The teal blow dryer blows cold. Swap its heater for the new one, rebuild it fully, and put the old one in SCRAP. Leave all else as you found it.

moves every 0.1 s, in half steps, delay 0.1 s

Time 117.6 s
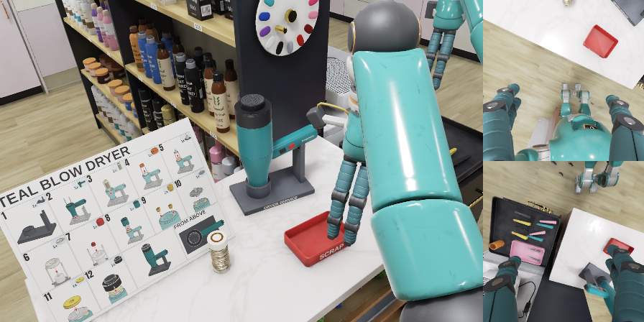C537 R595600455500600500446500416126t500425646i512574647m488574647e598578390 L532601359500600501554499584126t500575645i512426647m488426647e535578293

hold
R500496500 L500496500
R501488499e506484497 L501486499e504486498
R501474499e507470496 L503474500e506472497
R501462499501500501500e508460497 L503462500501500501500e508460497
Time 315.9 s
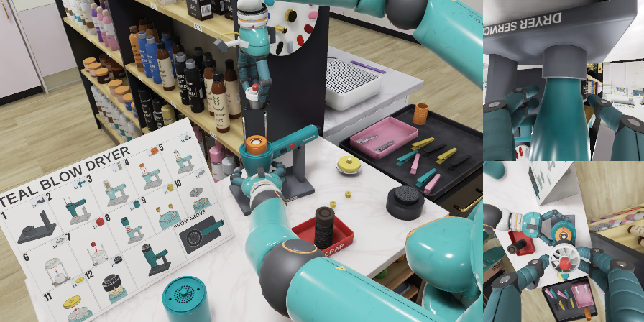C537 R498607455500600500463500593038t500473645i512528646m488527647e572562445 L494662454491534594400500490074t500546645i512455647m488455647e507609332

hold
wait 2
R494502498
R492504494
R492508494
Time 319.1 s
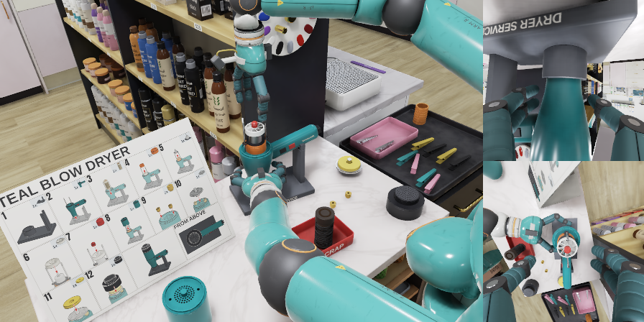C537 R495612450500600500463500593088t500447646i512552647m488552647e571565446 L494662454491534594400500490074t500546645i512455647m488455647e506609332

R460462412i500502500
R459472405
R460474403
R460476403e453478452
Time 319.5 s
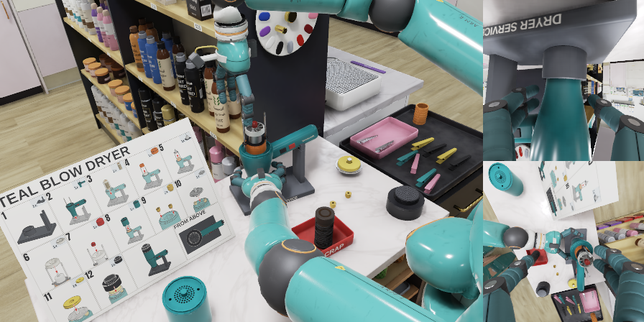C537 R488605434500600500463500593092t500445646i512554647m488554647e562560439 L494662454491534594400500490074t500546645i512455647m488455647e506609332

R459476405
R459478405
R459484405498500499500
R458486403
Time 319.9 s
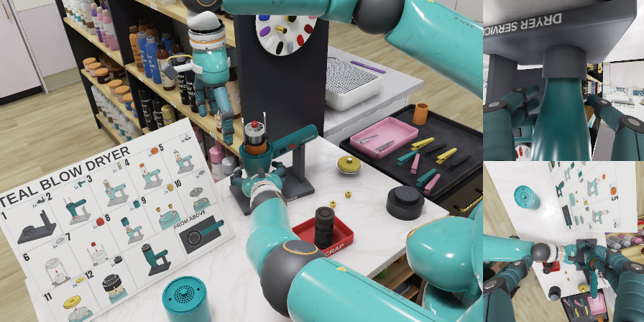C537 R478599411500600501463500593092t500445646i512554647m488554647e552556428 L494662454491534594400500490074t500546645i512455647m488455647e507609332

R458492403
R459508405
R463526411
R468552424
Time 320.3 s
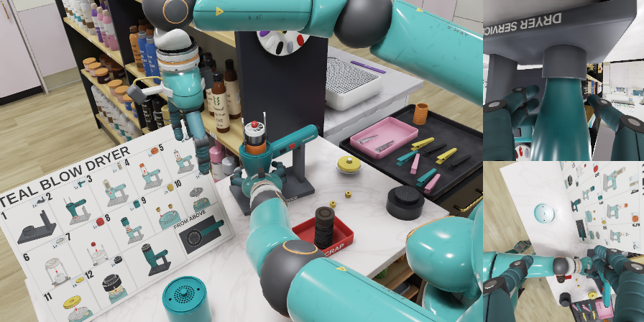C537 R470599390500600500463500593092t500445646i512554647m488554647e541556413 L494662454491534594400500490074t500546645i512455647m488455647e507609332

R472576441
R480592455
R485598463
R485600468
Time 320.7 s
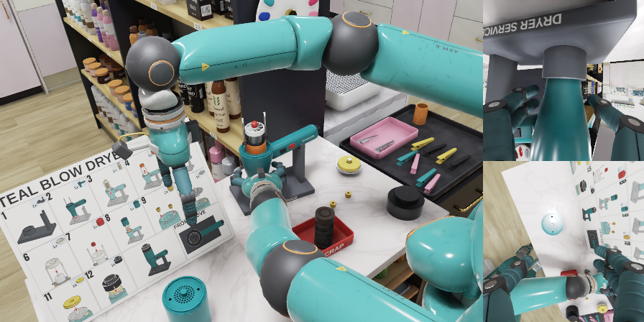C537 R464616377500600500463500593092t500445646i512554647m488554647e534563405 L494662454491534593400500490074t500546645i512455647m488455647e507609332

R485600468
R487596469
R486594471
R489582474
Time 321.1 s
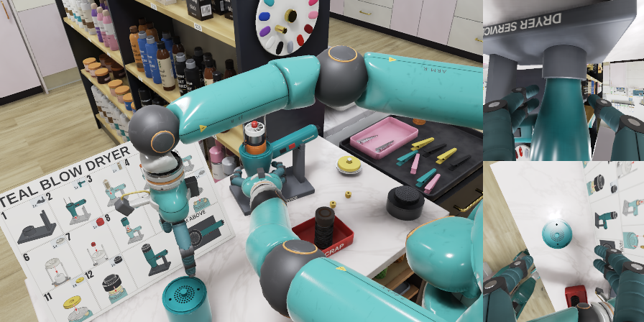C537 R461637371500600500463500593092t500445646i512554647m488554647e531575401 L494662454491534594400500490074t500546645i512455647m488455647e507609332

R491566479
R493546486
R496530490
R498514495
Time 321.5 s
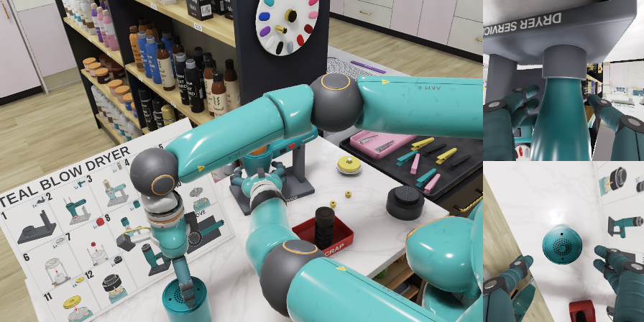C537 R460650367500600500463500593092t500445646i512554647m488554647e528583396 L494662454491534594400500490074t500546645i512455647m488455647e507609332

hold
hold
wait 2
R500508500500502500500
R500520500500504500500
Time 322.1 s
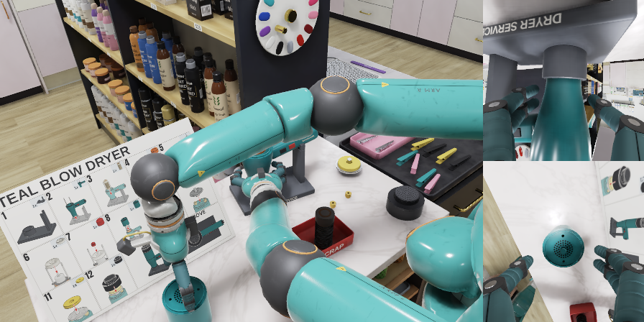C537 R459651366500600500463500593092t500445646i512554647m488554647e528584395 L494662454491534594400500490074t500546645i512455647m488455647e507609332

R500532500
R500536500
R500540500
R500542500
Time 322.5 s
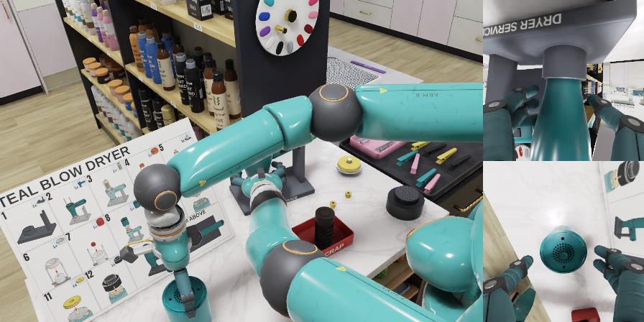C537 R460657366500600500464500593092t500445646i512554647m488554647e528588394 L494662454491534594400500490074t500546645i512455647m488455647e507609332

R500536500
R500526500
hold
R500502500
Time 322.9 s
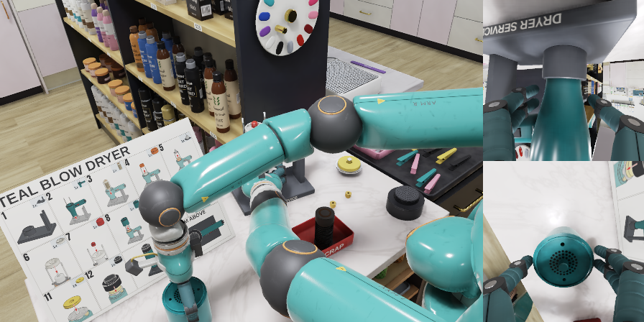C537 R460665366500600500464500593092t500445646i512554647m488554647e528592393 L494662454491534594400500490074t500546645i512455647m488455647e507609332

R500500500
hold
Rt500505500i500497500m500497500
Rt500513500i500489500m500489500
Ri500489500
Rt500501500i500496500m500496500
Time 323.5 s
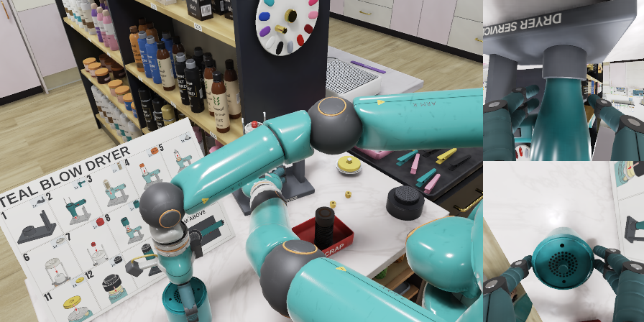C537 R459665366500600500464500593088t500447646i512553647m488553647e528592393 L494662454491534594400500490074t500546645i512455647m488455647e507609332

Rt500499500m500500499
Rt500507500i500495500m500495500
R500498500t500515499i500490500m500490500
R500486500
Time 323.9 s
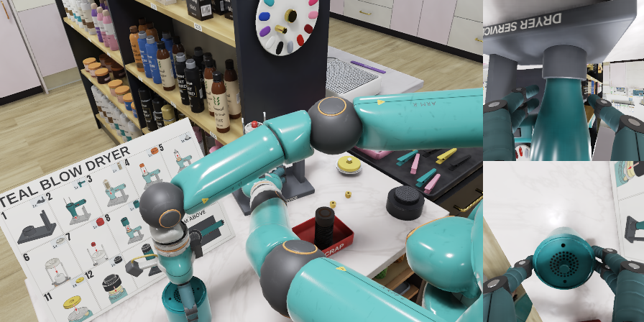C537 R460665366500600500464500593077t500452646i512547647m488547647e528592393 L494662454491534594400500490074t500546645i512455647m488455647e507609332

R500468500t500517498i500485499m500486499
R502442505
R504422510t500517498m500485499
R508408518m500486499
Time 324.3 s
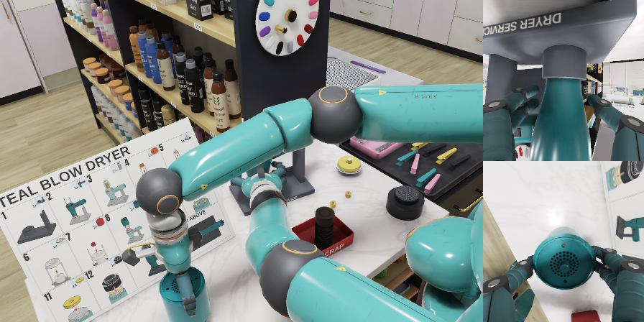C537 R460659366500600500464500593076t500453646i512547647m488546647e528588395 L494662454491534594400500490074t500546645i512455647m488455647e507609332

R512402524
R515398528
R516400530
R515400532
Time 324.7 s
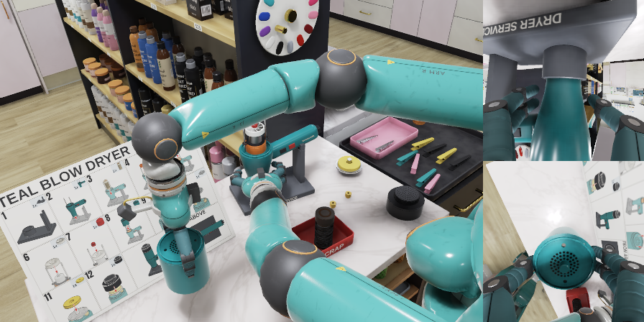C537 R462635372500600500464500593076t500454646i512547647m488546647e531576402 L494662454491534594400500490074t500546645i512455647m488455647e507609332

R516402530
R516402530
R515402532e518444509
R519408543e522448515
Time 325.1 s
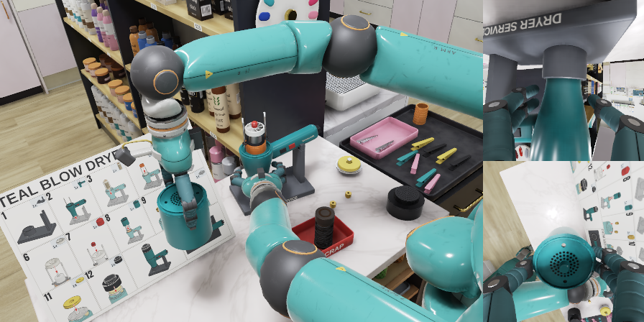C537 R465614379500600500464500593076t500454646i512547647m488546647e535565406 L494662454491534594400500490074t500546645i512455647m488455647e507609332

R525418556
R533440572
R539464583
R543486591
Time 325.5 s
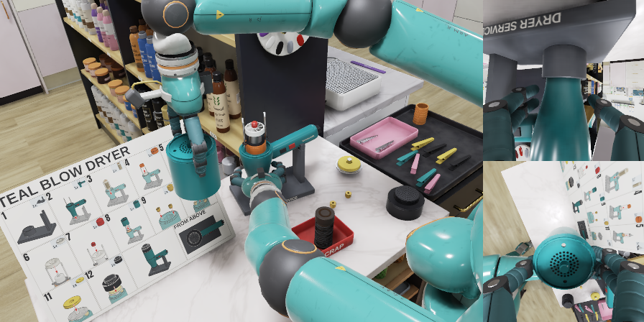C537 R471598392500600500464500593076t500454646i512547647m488546647e541555412 L494662454491534594400500490074t500546645i512455647m488455647e506609332

R543496595
R545500596
R546500594
R546500594
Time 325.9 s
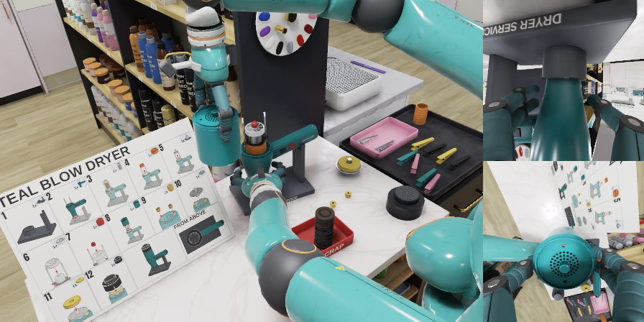C537 R481597412500600500464500593076t500454646i512547647m488546647e551555427 L494662454491534594400500490074t500546645i512455647m488455647e506609332

R543502595
R543502595
R544502594e548500535
R544504594
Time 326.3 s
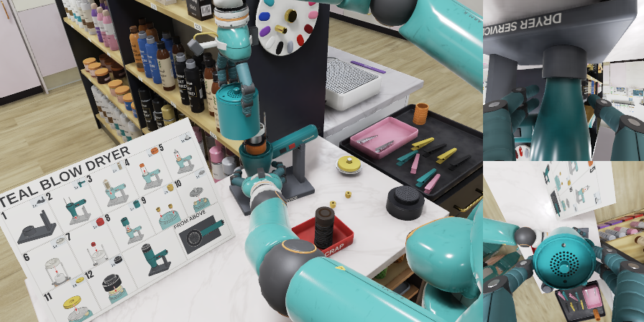C537 R490598433500600500464500593076t500454646i512547647m488546647e562557437 L494662454491534594400500490074t500546645i512455647m488455647e506609332

R542506588
R536510575503498499500
R527514561
R519512543
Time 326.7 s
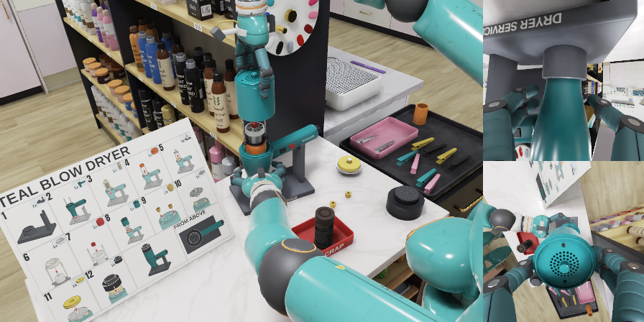C537 R499599451500600500463500593076t500454646i512547647m488546647e571558443 L494662454491534594400500490074t500546645i512455647m488455647e506609332

R513506527
R506502511
R501502503
hold
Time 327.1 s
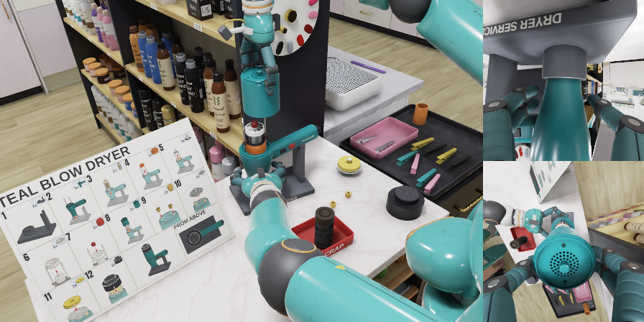C537 R501601456500600500463500593076t500454646i512547647m488546647e573559445 L494662454491534594400500490074t500546645i512455647m488455647e506609332

hold
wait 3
R488500493499500502500
R477500488
R477502488
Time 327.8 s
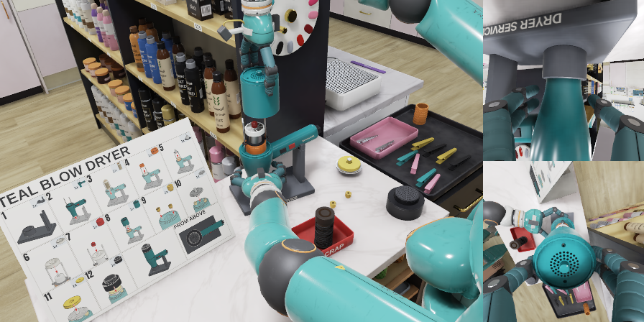C537 R500601455500600500463500593076t500454646i512547647m488546647e573559445 L494662454491534594400500490074t500546645i512455647m488455647e506609332

R483506493500498500500
R493522497
R498538499
R502548501
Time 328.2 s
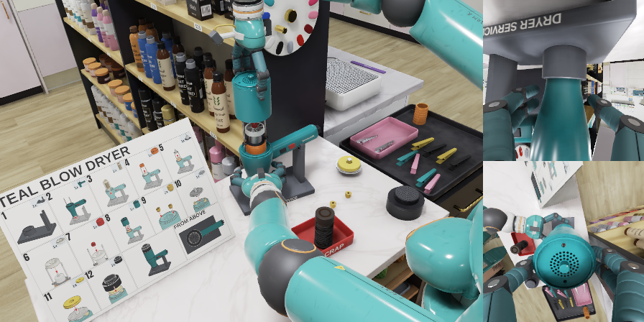C537 R496603454500600500463500593076t500454646i512547647m488546647e569560444 L494662454491534594400500490074t500546645i512455647m488455647e506609332

R502552501
R500552500
R500552500
R500548500
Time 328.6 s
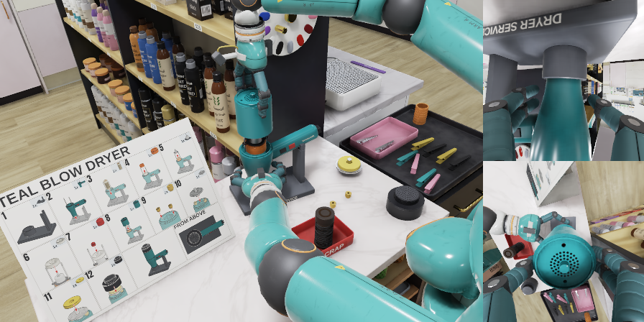C537 R496614454500600500463500593075t500454646i512547647m488546647e571565446 L494662454491534594400500490074t500546645i512455647m488455647e506609332

R500542500
R500530500
R500520500
R500514500
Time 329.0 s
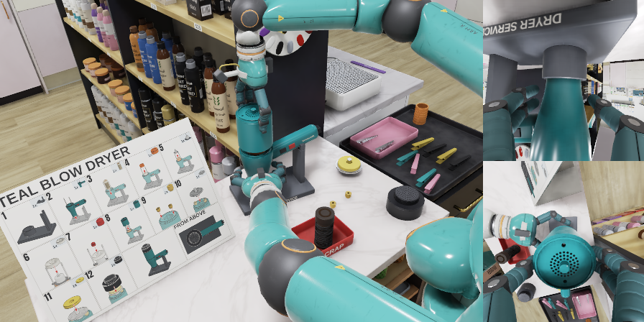C537 R496624454500600500463500593075t500454646i512547647m488546647e571569447 L494662454491534594400500490074t500546645i512455647m488455647e506609332

R500512500
R500512500
R500512500
hold
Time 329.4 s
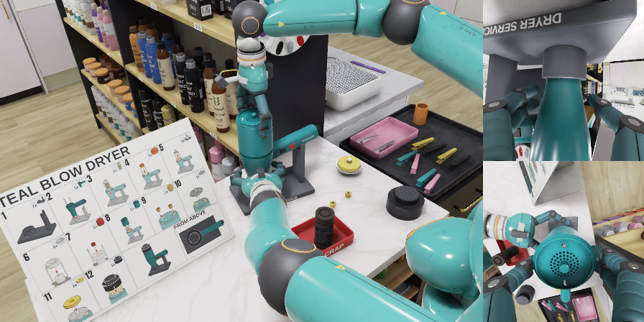C537 R496627454500600500463500593075t500454646i512547647m488546647e572570448 L494662454491534594400500490074t500546645i512455647m488455647e506609332

R500502500
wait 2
Ri500486499
Rt500509501i500491501m500492501
Rt500496504i500504503m500505503
Rt500481503i500519502m500515503
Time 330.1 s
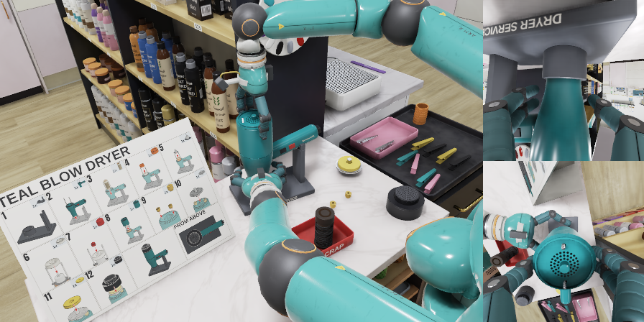C537 R496627454500600500463500593076t500453646i512547647m488546647e572571448 L494662454491534594400500490074t500546645i512455647m488455647e506609332

Rt500474499i500524499m500526499
Rt500480497i500517498
Rt500490497i500511497
Rt500495499
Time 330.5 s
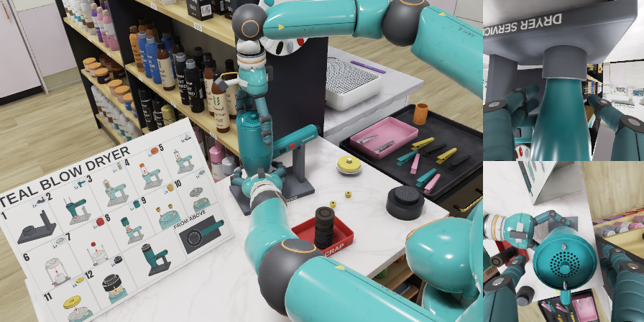C537 R496628454500600500463500593122t500430647i512569648m488570648e572571448 L494662454491534594400500490074t500546645i512455647m488455647e506609332

Rt500496499
hold
R500498500t500504500i500495500m500496500
R500486500t500512500i500487500m500489500
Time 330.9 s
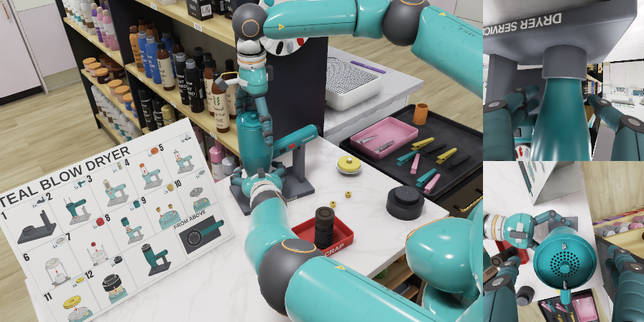C537 R496628454500600500463500593126t500425646i512573646m488573647e572571448 L494662454491534594400500490074t500546645i512455647m488455647e506609332

R500470500t500512500i500488500m500489500
R500452500t500510499i500489500m500490499e497472492
R501440498500504500500t500507499i500488500m500490499
R505440498500518500500t500506500i500488500m500489500
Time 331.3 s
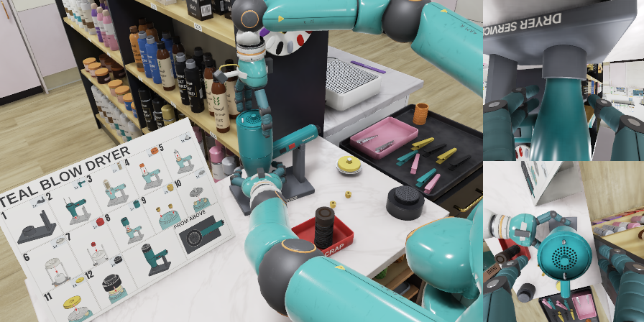C537 R496623454500600500463500593108t500436646i512561647m488562647e571568447 L494662454491534594400500490074t500546645i512455647m488455647e506609332

R518450499500534500500t500506500i500488500m500488500
R549464496500560500500t500507500i500488495m500488497
R583476493498584499500t500508500i500488490m500488493
R603492492498596499500t500508500i500487485m500487486
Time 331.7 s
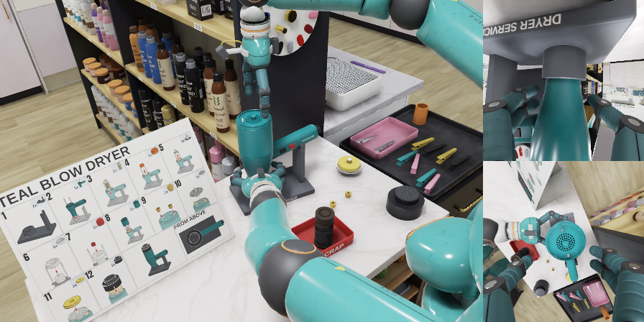C537 R501611453500600501488499599083t500445646i512544646m488546646e576562447 L494662454491534594400500490074t500546645i512455647m488455647e506609332

R605506491498600499500t500509497i500489488m500488487
R601522490498602499500t500509494i500490494m500489492e604490515
R597536490497602501500t500509490i500490498m500490496
R590552492497602501500t500513487i500488500m500490499
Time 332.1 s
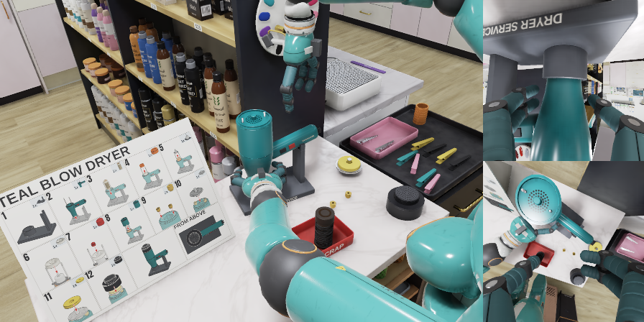C537 R523612452500600501558499582055t500457643i512529631m488530632e599560453 L494662454491534594400500490074t500546645i512455647m488455647e506609332

R583568493496602498500t500511490i500495500m500489500
R572576493496602498500t500509494i500495500m500495500
R563582494498600499500t500506498i500496500m500495500
R554578496498592499500t500505500i500497500
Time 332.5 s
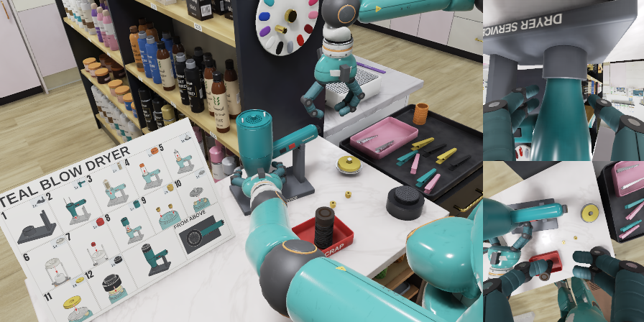C537 R540623450500600500596500529033t500470630i512520631m488520631e617562453 L494662454491534594400500490074t500546645i512455647m488455647e506609332

R543570496497580501500t500508500m500498500
R531560498500556500500
R522554498500534500500t500506500
R513564499500516500500t500500499i500499499m500499499
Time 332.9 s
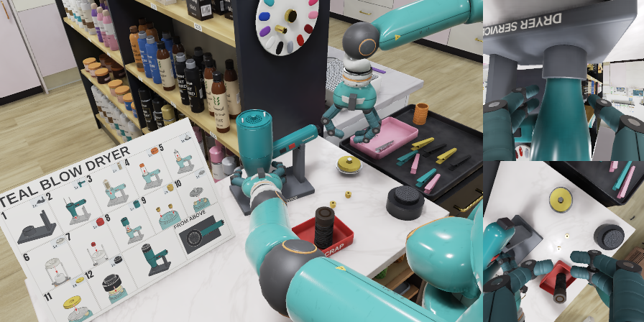C537 R551639449500600500594500466022t500477630i512517631m488517631e624564452 L494662454491534594400500490074t500546645i512455647m488455647e506609332

R509580499t500502498i500496498m500497498
R504594500500500500500t500501499i500499499m500499499e474518511
R500598500t500505499i500497499m500497499
R497586501t500501501i500502501m500502501
